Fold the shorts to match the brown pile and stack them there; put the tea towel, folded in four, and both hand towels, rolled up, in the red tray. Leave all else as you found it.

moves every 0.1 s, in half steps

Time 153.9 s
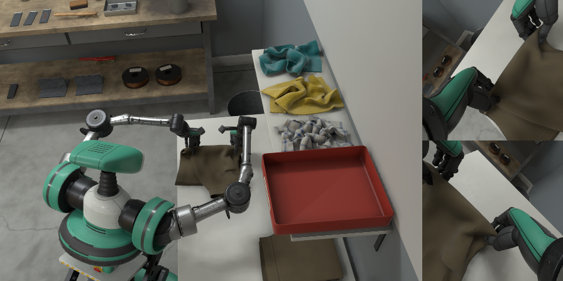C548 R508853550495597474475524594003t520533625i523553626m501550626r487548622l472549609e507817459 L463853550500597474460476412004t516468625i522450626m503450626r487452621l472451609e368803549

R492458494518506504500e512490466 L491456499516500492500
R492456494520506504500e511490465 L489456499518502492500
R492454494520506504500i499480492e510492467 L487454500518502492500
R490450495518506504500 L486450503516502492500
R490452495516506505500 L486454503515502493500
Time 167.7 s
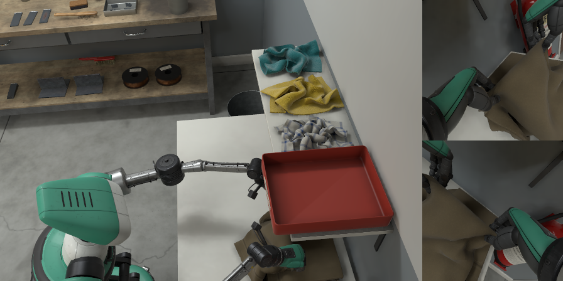C548 R552837409515598514596483521002t520534625i523553627m502549626r487547622l472549609e453812349 L553837455512598484408517536003t517468624i522449626m505450626r487452621l472451609e445810489

R498498501
hold
L501498502
hold
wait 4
R496498501e499492498 L496498499 B501500499
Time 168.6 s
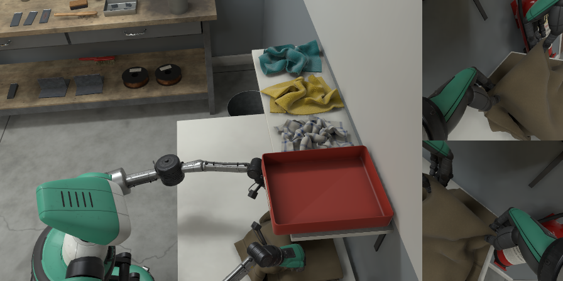C548 R552837409515598514596483521002t520534625i523553627m502549626r487547622l472549609e453812349 L553837455512598484408517536003t517468624i522449626m505450626r487452621l472451609e445810489

R492498501 L492498501 B503500499
R490498501 L490500501 B505500499
R488500502 L487500504 B506500499
R484500503 L482498504 B508501498
R482498502500498500500 L479498505e488494538 B509501498
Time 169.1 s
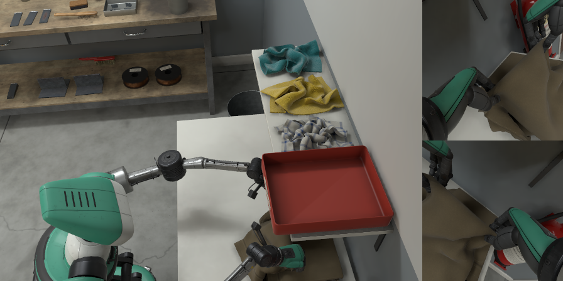C548 R552837409515598514596483521002t520534625i523553627m502549626r487547622l472549609e454811346 L553837455512598484408517536003t517468624i522449626m505450626r487452621l472451609e447810496

R480498505 L479498505500498500500 B510501497
R477500506 L476498504 B511500497
R474498505 L472498503 B513500497
R472500505501498502500 L470500506500500500500 B514501497
R470500506 L468498506 B515501496
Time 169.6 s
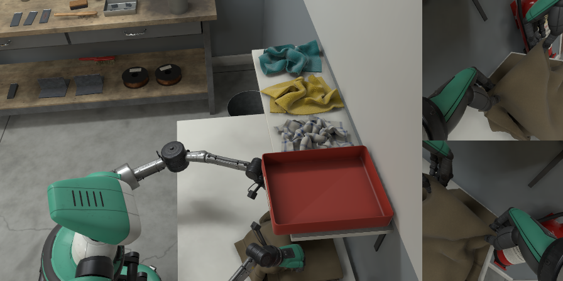C548 R551837409515598514596482521002t520534625i523553627m502549626r487547622l472549609e458811341 L553837454512598484408517536003t517468624i522449626m505450626r487452621l472451609e450809506

R468498506 L467498507 B515501496
R468496505500498500500 L466496505500498500500 B516501496
R467498507 L464498506 B516501496
R467500507 L465498508 B516501496
R467500507500498500500e489492480 L465500508 B517501496
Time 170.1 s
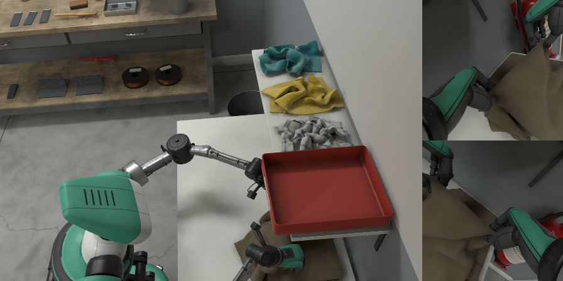C548 R551837409515598514596483521002t520534625i523553627m502549626r487547622l472549609e463812335 L552837454513598484409518536003t517468624i522449626m505450626r487452621l472451609e454809516

R466498505 L462498506501498502500 B517501496
R467498507 L465498508 B517501496
R467500507501498502500 L465498508e481494525 B516501496
R468498506 L467498507500500500500e477492527 B516500496
R470498504 L466500505500498500500 B515500496
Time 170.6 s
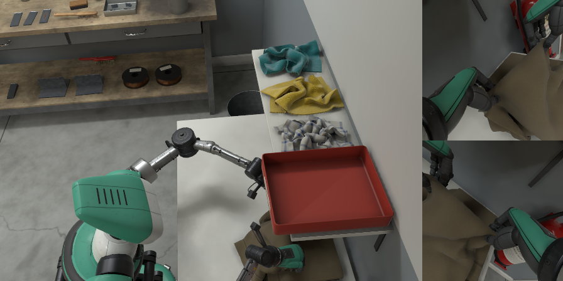C548 R551837409515598514596482521002t520534625i523553627m502549626r487547622l472549609e468811330 L552837454512598484408517536003t517468624i522449626m505450626r487452621l472451609e459808523

R470496506500498500500 L468496505 B514501497
R472500505 L470500506 B513501497
R475498506 L473498507 B512501497
R478500503 L476498504 B511501497
R480500503 L478498503500498500500 B510501497
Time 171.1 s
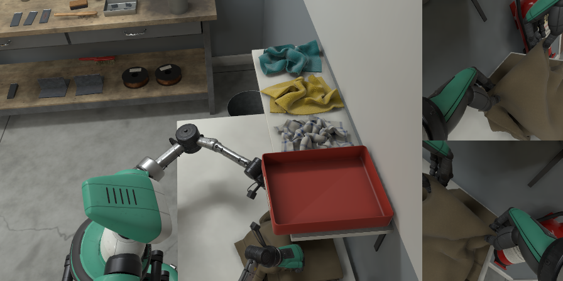C548 R551837408515598514596482520002t520534625i523553627m502549626r487547622l472549609e472811326 L552837454512598484409517537003t517468624i522449626m505450626r487452621l472451609e463808527

R482498504500498500500 L480498505 B509500498
R484498503 L484500503 B508500499
R486498503 L488498502 B506500499
R492498501 L490498501 B504500499
R494498500
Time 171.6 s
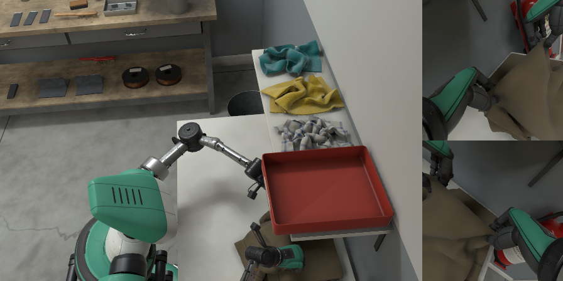C548 R551837408515598514596482521002t520534625i523553627m502549626r487547622l472549609e475811325 L552837454512598484408517536003t517468624i522449626m505450626r487452621l472451609e465809529

B501500499
L498498501
hold
hold
hold
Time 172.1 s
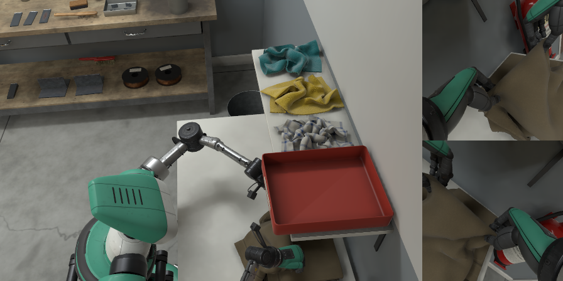C548 R551837408515598514596482521002t520534625i523553627m502549626r487547622l472549609e475811324 L552837454512598484409517537003t517468624i522449626m505450626r487452621l472451609e465809529

R506500500 L506500500
R515502501499500503500 L513502502501500502500
R524506502499500504500 L522506503501500504500
R530508502499500504500 L528508503502500506500
R533508504499498504500 L532508502502500506500
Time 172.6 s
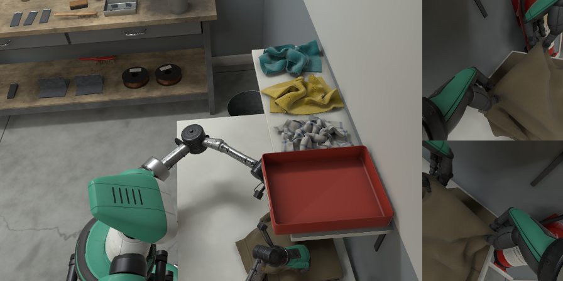C548 R557839409512598514597485521002t520534625i523553627m502549626r487547622l472549609e477811328 L557839455509598485408514537003t517468624i522449626m505450626r487452621l472451609e468809526

R533508504497498505500 L533508504501500504500
R533508504497500505500 L533508504503500503500
R532508502499500504500 L530508502503500503500
R532510502499500504500 L530510502501500504500
R532510502499500504500 L532510502502500506500
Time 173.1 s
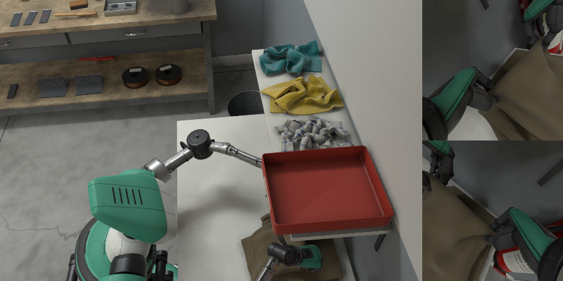C548 R565841410506599512597491522002t520534625i523553627m502549626r487547622l472549609e481812335 L566841455505599487408509537003t517468624i522449626m505450626r487452621l472451609e473810520

R530510502499500504500 L532510502502502506500
R530510502497500505500 L532512500504502505500
R532512502498500507500 L530514500504500505500
R532512502500500506500 L530514500502500506500
R532514500499500504500 L530514502502500506500
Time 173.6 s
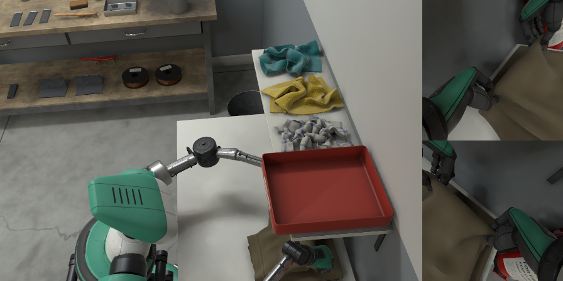C548 R573845410501599511597497523002t520534625i523553627m502549626r487547622l472549609e485813344 L574845456499599489408503538003t517468624i522449626m505450626r487452621l472451609e479811511

R530514500497500505500 L532514502504500505500
R530516500497500505500 L532514500504500505500
R530516500497500505500 L530514500504500505500
R526512502499500504500 L523514501503500503500
R517508501499500503500 L517510501503500503500
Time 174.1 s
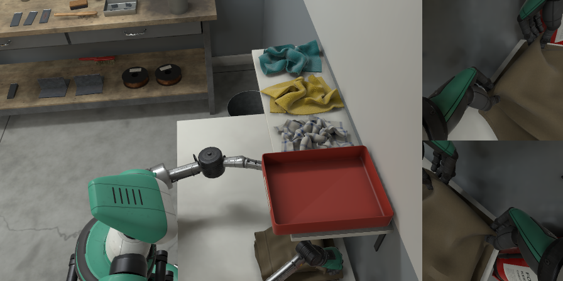C548 R581849411495599510597503523002t520534625i523553627m502549626r487547622l472549609e488814356 L582849456493599492408497538003t517468624i522449626m505450626r487452621l472451609e484812498

R508502499
R502500499500500500500
R500498500
hold
hold
R504498499 L503500501
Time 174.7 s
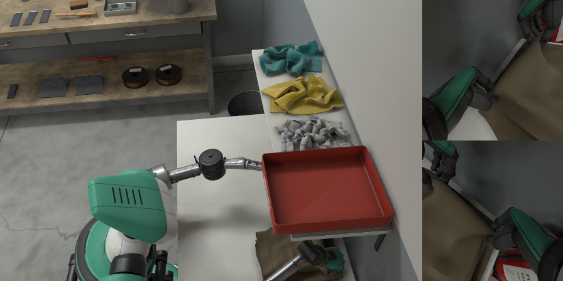C548 R582849411494599510597503524002t520534625i523553627m502549626r487547622l472549609e488814358 L583849456493599492408496538003t517468624i522449626m505450626r487452621l472451609e485812495

R508500499 L506502500
R513500500 L508504499
R517504501499500503500 L511504501
R519504500 L513506500501502502500
R517506501 L513508500
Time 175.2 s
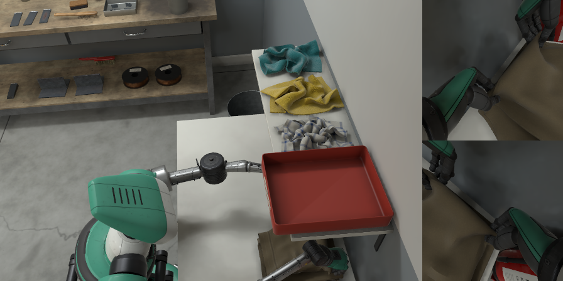C548 R586850411493599509597504524002t520534625i523553627m502549626r487547622l472549609e489813367 L585850457492599492408496539003t517468624i522449626m505450626r487452621l472451609e486812489

R515506499 L510508499501500502500
R512506498 L510508499
R508504499498500501500e492490564 L508508499e501496434
Re491488560 L503508501e498494427
R498502501 Le500498451
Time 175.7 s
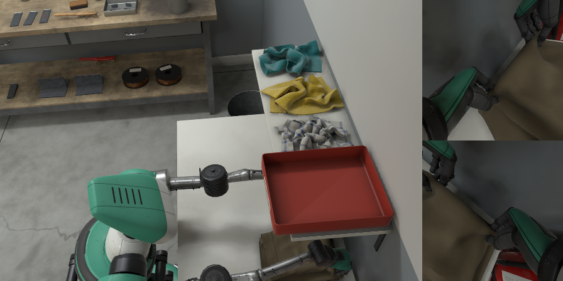C548 R588852411493599509597505524002t520534625i523553627m502549626r487547622l472549609e487811380 L588852457491599492408495539003t517468624i522449626m505450626r487452621l472451609e487811474

L498502501502500499500
hold
hold
hold
hold
